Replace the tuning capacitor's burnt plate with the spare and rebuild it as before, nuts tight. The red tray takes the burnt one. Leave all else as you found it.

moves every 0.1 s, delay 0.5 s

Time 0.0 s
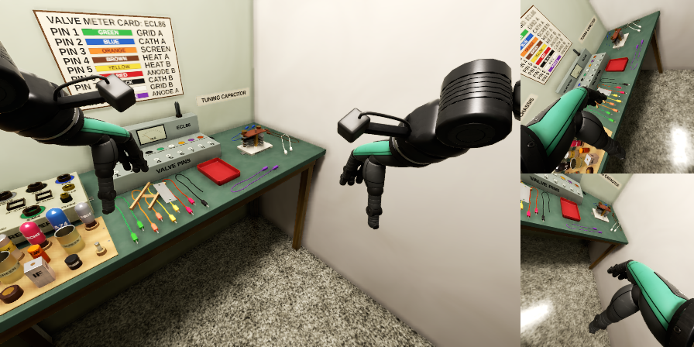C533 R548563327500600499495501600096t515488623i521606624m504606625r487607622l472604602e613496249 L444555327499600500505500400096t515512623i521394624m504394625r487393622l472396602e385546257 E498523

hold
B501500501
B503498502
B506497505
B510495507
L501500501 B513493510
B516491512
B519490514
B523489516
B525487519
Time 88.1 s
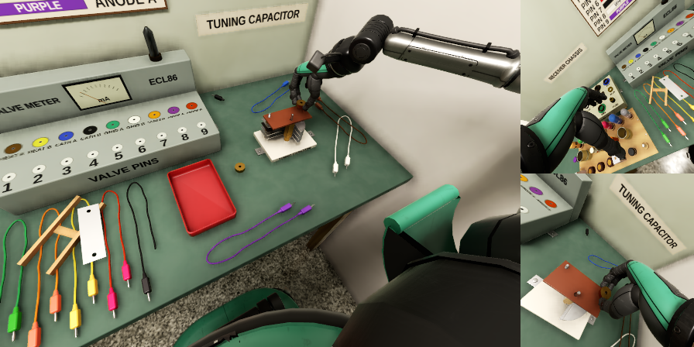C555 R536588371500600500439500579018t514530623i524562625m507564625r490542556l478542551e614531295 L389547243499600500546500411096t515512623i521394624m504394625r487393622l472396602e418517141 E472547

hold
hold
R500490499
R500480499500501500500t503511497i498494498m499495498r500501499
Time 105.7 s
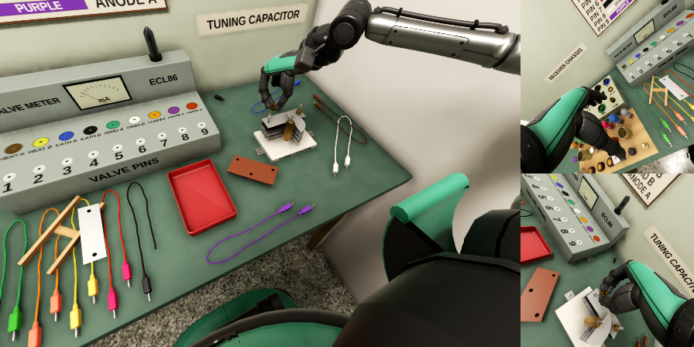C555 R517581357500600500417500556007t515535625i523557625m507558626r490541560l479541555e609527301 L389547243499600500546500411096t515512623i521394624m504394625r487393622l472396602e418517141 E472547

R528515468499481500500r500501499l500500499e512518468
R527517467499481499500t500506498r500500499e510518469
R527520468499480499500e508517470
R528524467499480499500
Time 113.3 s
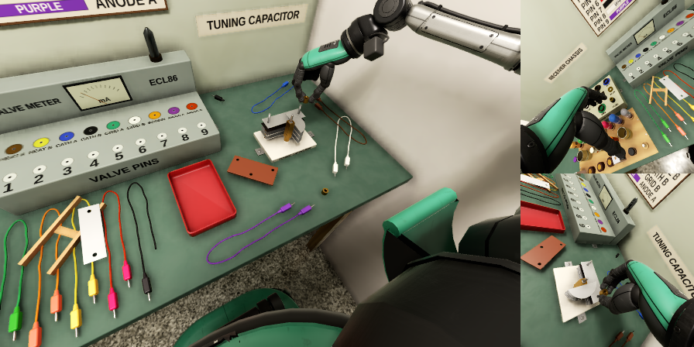C555 R538581366500600500404500529007t515536624i523559625m506558626r490541561l479540555e613530295 L389547243499600500546500411096t515512623i521394624m504394625r487393622l472396602e418517141 E472547

R510530467500484500500l500501499
R509534471500485500500t501506499
R507538477499489500500
R504534487499493500500
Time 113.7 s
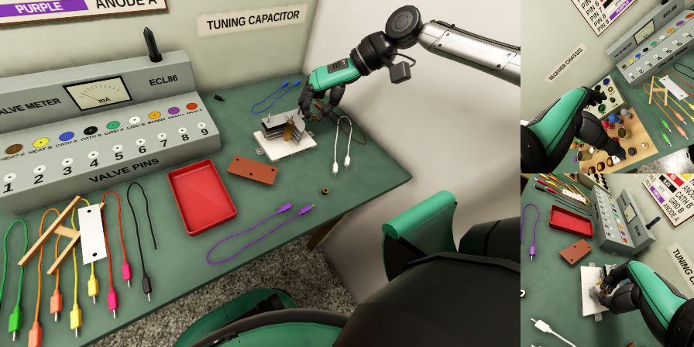C555 R542585352500600500400500506007t515536624i524559625m506558626r490541560l479540555e618533288 L389547243499600500546500411096t515512623i521394624m504394625r487393622l472396602e418517141 E472547

R502528494
R501521498500499500500
R500513499
R500505500t500505498i499498500m499497499
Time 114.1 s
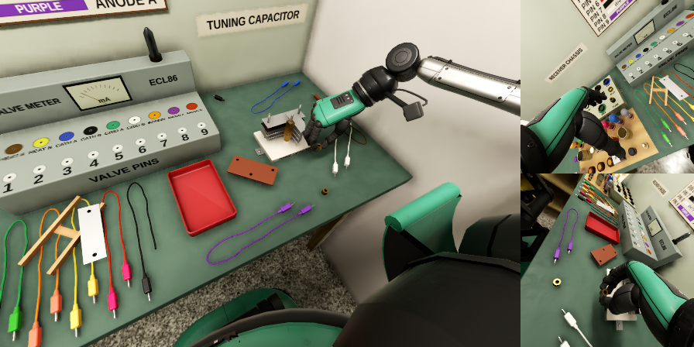C555 R546598339500600500401500484007t515536624i524558625m507557625r490542558l478541553e621536282 L389547243499600500546500411096t515512623i521394624m504394625r487393622l472396602e418517141 E472547

Ri499499500r500500501
Rr500499501l501499501
Rt501504499i500498499
Rt500503499m500498499
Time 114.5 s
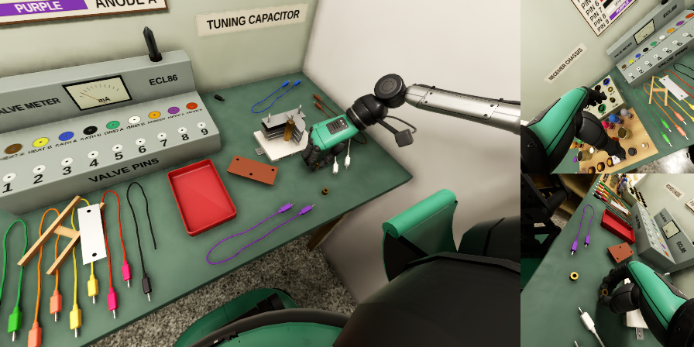C555 R547609336500600499402500478007t515536625i524558625m507557625r490542558l478541553e620536282 L389547243499600500546500411096t515512623i521394624m504394625r487393622l472396602e418517141 E472547

R500500500t500501500i500499500m500499500r500501500l500501500
Rt500499500i500501500m500501500r500501499
Rt500499500i500502500m500502500l500501499
Rt500498500i500503500m500502500
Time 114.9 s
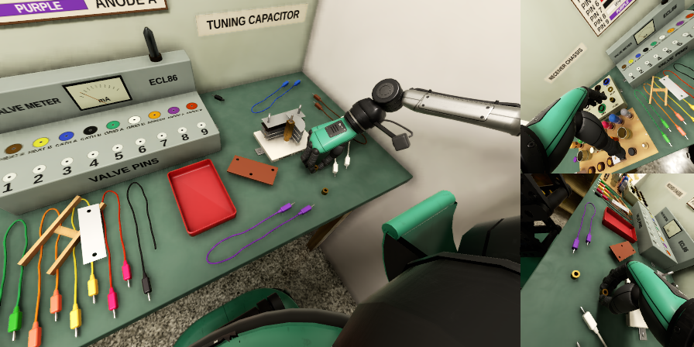C555 R547611336500600500403499478007t515536624i524559625m506557625r490542559l478541553e620536283 L389547243499600500546500411096t515512623i521394624m504394625r487393622l472396602e418517141 E472547

Rt500498500i500503500m500503500
Rt500497500i500503500m500504500r500499501l500499501
Rt500497500r500498503
R500499500r500498504l500500503
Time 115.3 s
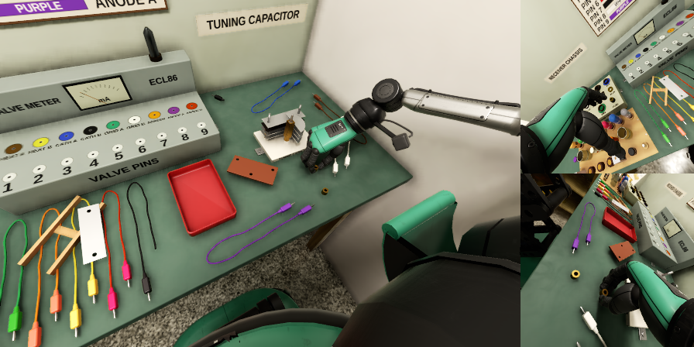C555 R547611336500600500402499478008t515535624i524559625m506558626r490542559l478541554e620536283 L389547243499600500546500411096t515512623i521394624m504394625r487393622l472396602e418517141 E472547

Rr500498503l500500503
R500495500m501501500r500499503
R500486500r500500502l500500502
R498475501500502500500t500498500i500502500m500502500r500500502
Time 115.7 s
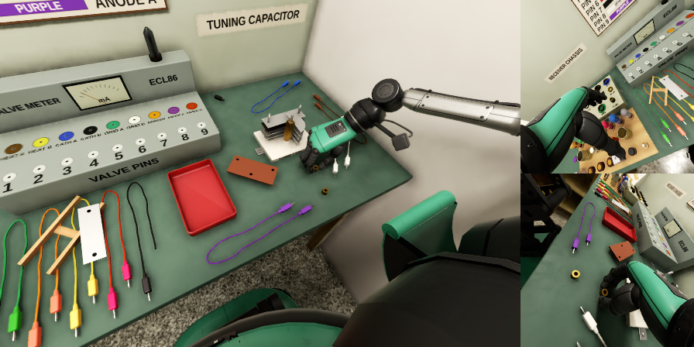C555 R547611336500600500402499478014t515533624i524562625m506561625r490542559l478541553e620536283 L389547243499600500546500411096t515512623i521394624m504394625r487393622l472396602e418517141 E472547

R496466504500506500500m500502500r500501502l501499502
R493464508500510500500t500498500e502504493
R490467511501514500500
R488473513501517500500l500499501
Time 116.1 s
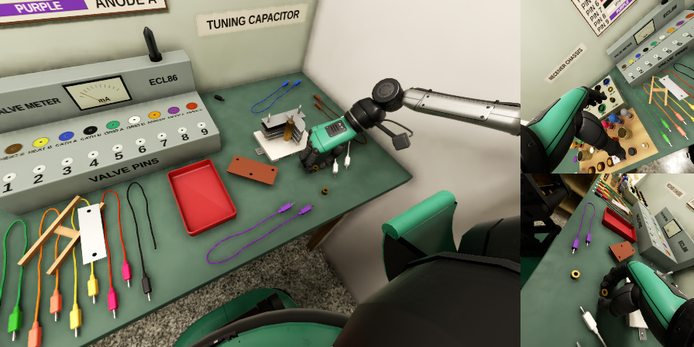C555 R547610336500600500402499478017t515531624i524564625m506563626r490539563l478540557e620536283 L389547243499600500546500411096t515512623i521394624m504394625r487393622l472396602e418517141 E472547

R488479514501519500500
R487482514501519500500
R488484514501518500500
R488486514500518500500
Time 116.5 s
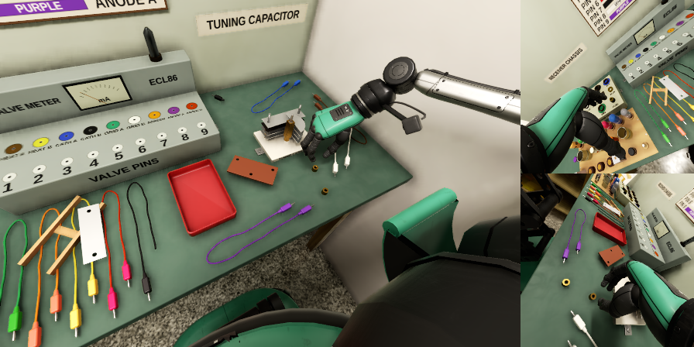C555 R546598337500600500401500485021t515529624i524565625m506565626r490540566l479540559e621537280 L389547243499600500546500411096t515512623i521394624m504394625r487393622l472396602e418517141 E472547

R488488514501518500500
R487491514501518499500
R487491514501519499500
R487493513501519499500
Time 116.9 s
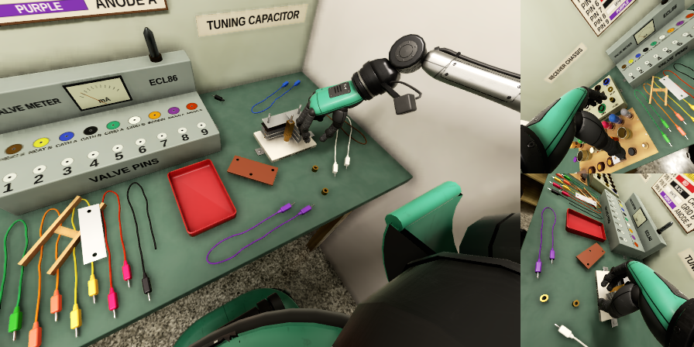C555 R541589343500600501401500510022t515529624i524565625m506565626r490540566l479539560e621536280 L389547243499600500546500411096t515512623i521394624m504394625r487393622l472396602e418517141 E472547

R488494514501519500500
R488497514501518500500
R489499513500517499500
R490503511500515499500
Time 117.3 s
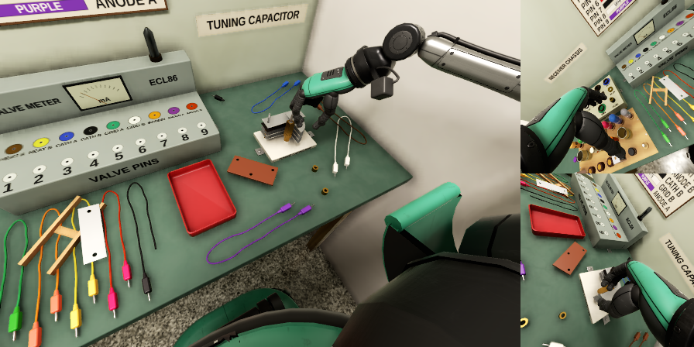C555 R536584348501600502406501535022t515529624i524565625m506565626r490540566l479539560e620535284 L389547243499600500546500411096t515512623i521394624m504394625r487393622l472396602e418517141 E472547

R492508508501512500500
R495516505501507500500
R498525502500503500500
R500528501
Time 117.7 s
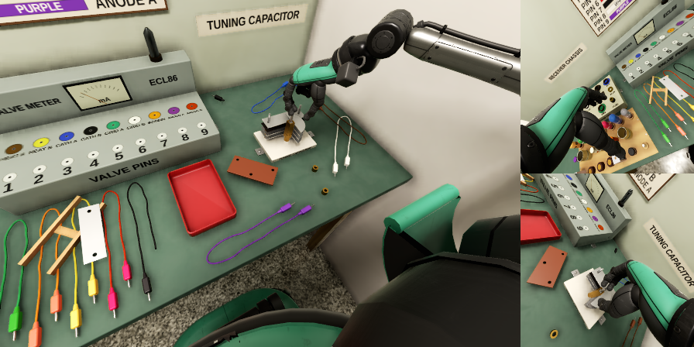C555 R531582354503600502418501558022t515529624i524565625m506565626r490540566l479539560e618533289 L389547243499600500546500411096t515512623i521394624m504394625r487393622l472396602e418517141 E472547

R500521500
R500512500
hold
hold
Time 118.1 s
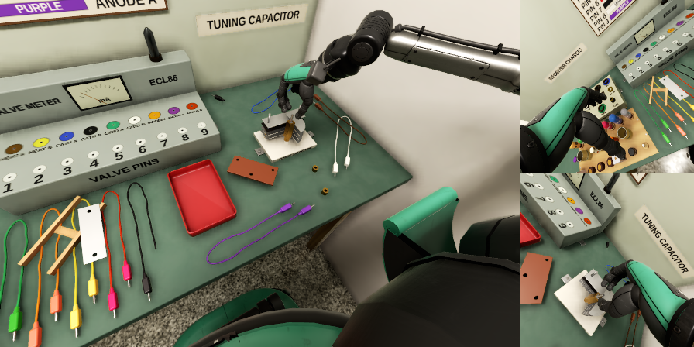C555 R528585358504600502429501570022t515529624i524565625m506565626r490540566l479539560e615531293 L389547243499600500546500411096t515512623i521394624m504394625r487393622l472396602e418517141 E472547

hold
hold
Rt500501500m500499500
Rt500505500i500495500m500495500
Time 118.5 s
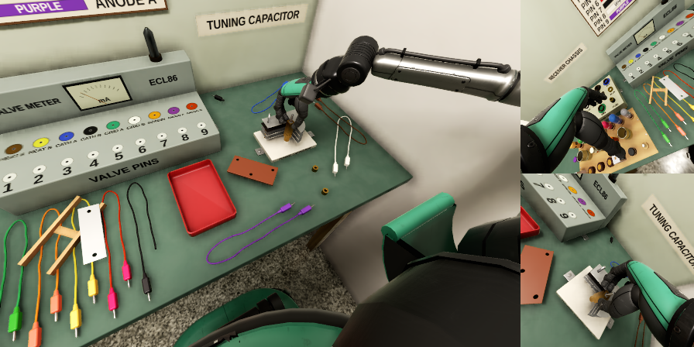C555 R528594358504600502430502571022t515529624i524565625m506565626r490540566l479539560e614532294 L389547243499600500546500411096t515512623i521394624m504394625r487393622l472396602e418517141 E472547

hold
R500499500t500505500i500495500m500494500
Rt500504500i500495500m500494500
Rt500499500i500495500m500499500
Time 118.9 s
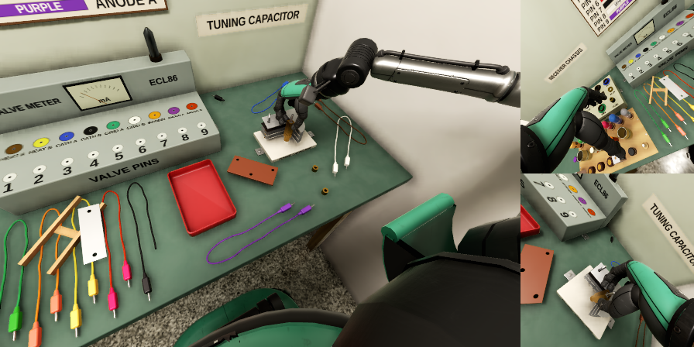C555 R528594358504600502430502571022t515529624i524565625m506565625r490540566l479539560e614532294 L389547243499600500546500411096t515512623i521394624m504394625r487393622l472396602e418517141 E472547

Ri500495500m500500499
Ri500495500
Ri500495500
Rt500504499i499499499m500498499
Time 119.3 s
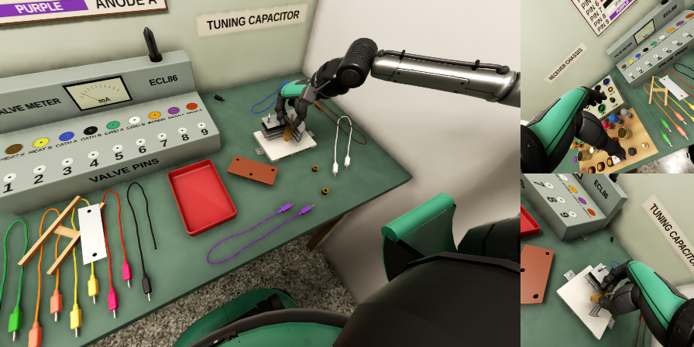C555 R528594358504600502430501571013t515533625i524561625m506561626r490540566l479539560e614532294 L389547243499600500546500411096t515512623i521394624m504394625r487393622l472396602e418517141 E472547

Rt500509498i499498499m500495499r500500499l500501499
Rt501513496i499497498m499493497r500500497l501500497
Rt501513496m499493497l501501497
Ri499497499m499492497r500500497
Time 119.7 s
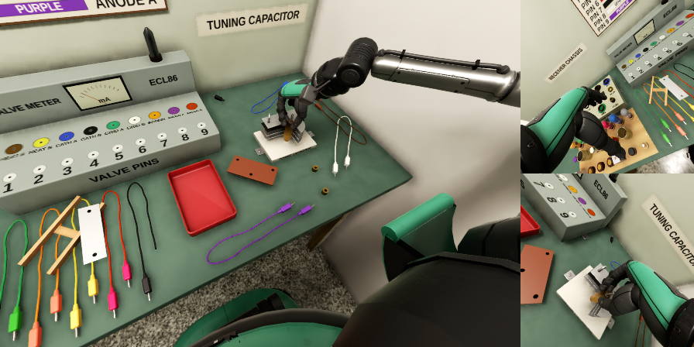C555 R528594358504600502430501571011t515532625i524555626m506560626r490540566l479539560e614532294 L389547243499600500546500411096t515512623i521394624m504394625r487393622l472396602e418517141 E472547

Rm500492497r500500497l501500498
Rl500500498
Rr500500497l500500498
R500499500t499507498i500501500m500493497r500500497l500500498
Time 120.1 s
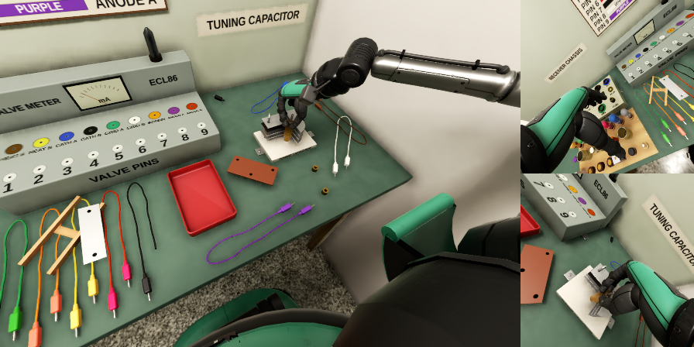C555 R528594358504600502430501571006t516534624i523551624m506560626r490540565l479539559e614532294 L389547243499600500546500411096t515512623i521394624m504394625r487393622l472396602e418517141 E472547

R500494500l500501498
R500487500r500501497l500501498
R500481500l500501498
R500478500
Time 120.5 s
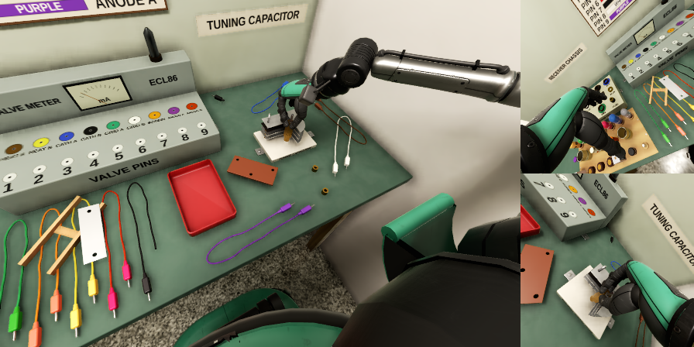C555 R528594358504600502430501571004t516535624i523550624m506560626r490540561l479540555e614532294 L389547243499600500546500411096t515512623i521394624m504394625r487393622l472396602e418517141 E472547

R500476500t499508498i500499500r499501499l500501499
R499476501
R493480504
R486485509t499509497r500502499
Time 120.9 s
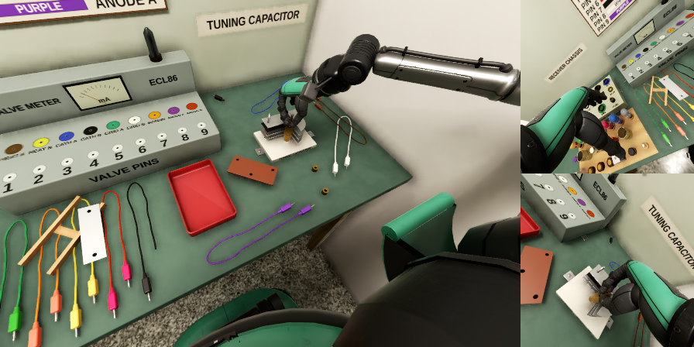C555 R528592358504600502430501571005t516535624i523551624m506560626r491540558l479540553e614532294 L389547243499600500546500411096t515512623i521394624m504394625r487393622l472396602e418517141 E472547

R474494517500499501500
R464502523501498502500e474487532
R458512526501497502500
R458519527501498502500t499510497i500499499m499492496
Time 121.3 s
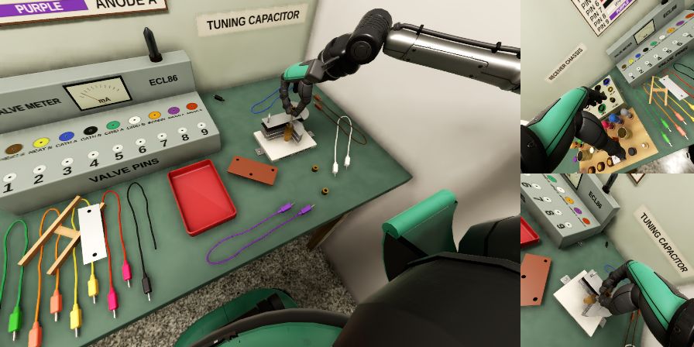C555 R528583358504600502430501571005t516535624i523550624m506560626r490542556l478542551e615531294 L389547243499600500546500411096t515512623i521394624m504394625r487393622l472396602e418517141 E472547

R460528525501498502500t499511496i500498499m499491496
R464533523501498503500
R470539520e466506522
R476543516501499502500t499511497e469509518
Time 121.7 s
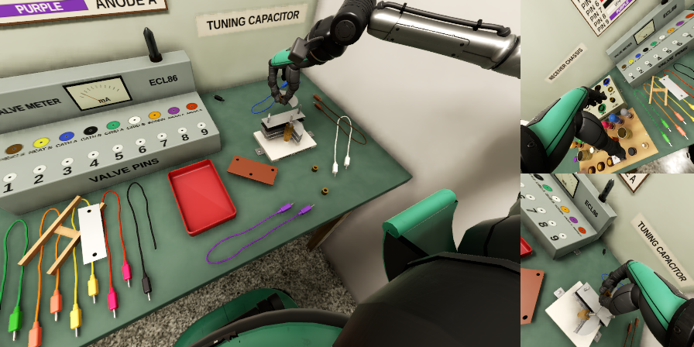C555 R518580364503600502429501570005t516535624i523550624m506560626r490543556l478542551e608528302 L389547243499600500546500411096t515512623i521394624m504394625r487393622l472396602e418517141 E472547

R484541510
R492536505
R498527502
R501518500
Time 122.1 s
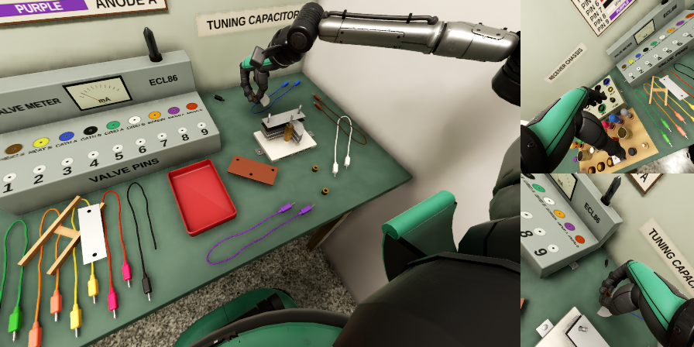C555 R502590374500600502426498568004t516536624i523550624m506560626r490543556l478542551e593526315 L389547243499600500546500411096t515512623i521394624m504394625r487393622l472396602e418517141 E472547

R501509500
hold
hold
hold
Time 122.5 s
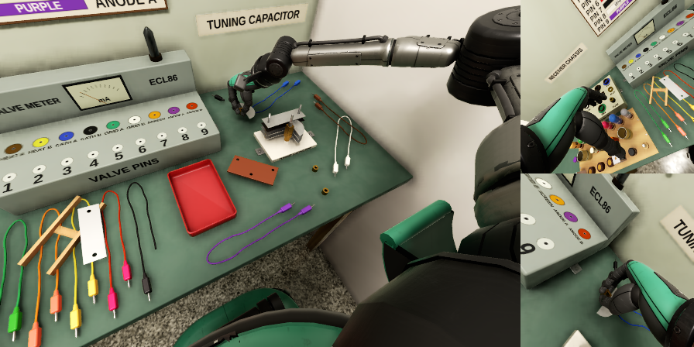C555 R494605378498600502426497567004t516536624i523550624m506560626r490543556l478542551e583530320 L389547243499600500546500411096t515512623i521394624m504394625r487393622l472396602e418517141 E472547

R500501500t499505498i500499500m500495498
Rt499500500i500499500m500499500
Rt500499500i500501500m500501500
R500499500t500499500i500502500m500502500
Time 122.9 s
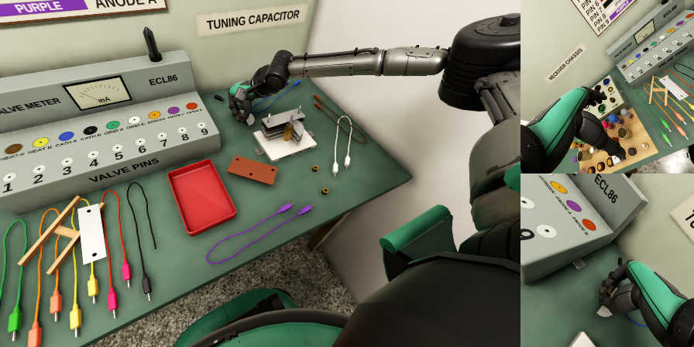C555 R494610379498600503426497567004t516536624i523550624m506560626r490543556l478542551e582532321 L389547243499600500546500411096t515512623i521394624m504394625r487393622l472396602e418517141 E472547

Rt500498500i500504500m500502500
Rt500498500i500504500m500503500
Rt500494500i501511501m500505499r500498504l500498502
Rt500496500i501511501m500503499l501498503
Ri500509501r500498507l501498505
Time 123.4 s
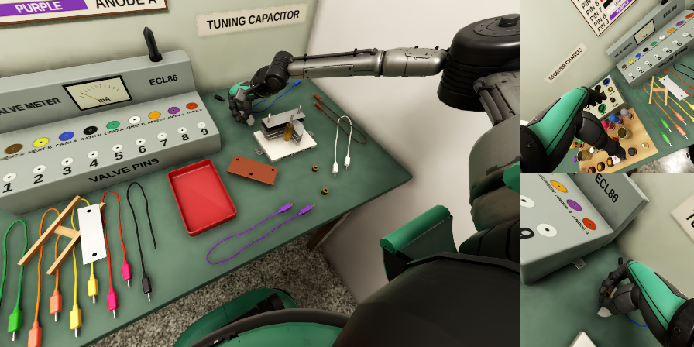C555 R494611379498600503426497567006t515534624i523549624m506561626r490543556l478542551e582532321 L389547243499600500546500411096t515512623i521394624m504394625r487393622l472396602e418517141 E472547

R500498500i500505501l500500504
R500495500l500500502
R500491500r500500502l500500502
R500488499r500500502
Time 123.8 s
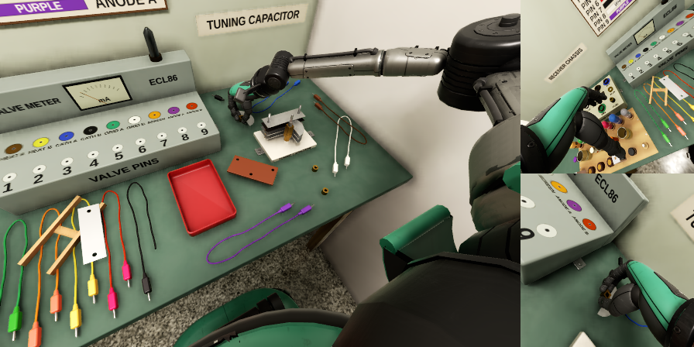C555 R494611379498600503426497567013t515531624i523555624m506565626r490543556l478541552e582532321 L389547243499600500546500411096t515512623i521394624m504394625r487393622l472396602e418517141 E472547

R500487500r500500502l500500502
R500489500r500500502
R500492500l501500501
hold
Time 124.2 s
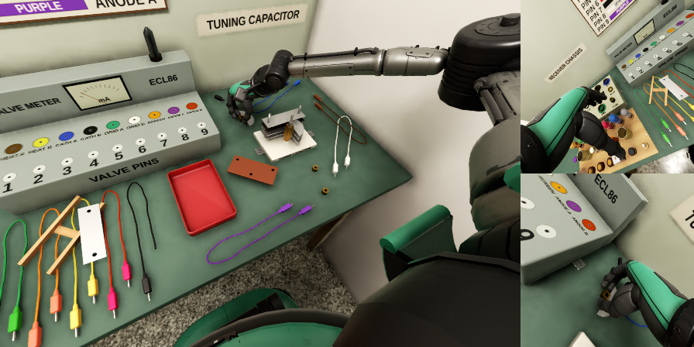C555 R494610379498600503426496567022t515528624i524565625m506566625r490541563l478540557e582532321 L389547243499600500546500411096t515512623i521394624m504394625r487393622l472396602e418517141 E472547

hold
R500500500l500500501
hold
hold
